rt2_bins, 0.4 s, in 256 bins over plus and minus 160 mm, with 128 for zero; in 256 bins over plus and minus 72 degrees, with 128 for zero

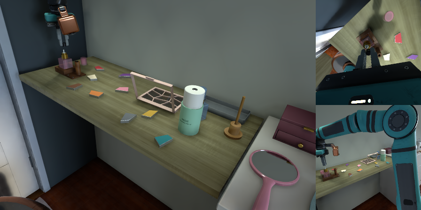R 587 385 136, 0 -1 -100, 96 -26 0, 14. Camera 176 -579 409, 64 58 -50, 70 -71 7

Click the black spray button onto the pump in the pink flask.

0 127 129 124 128 128 128 254
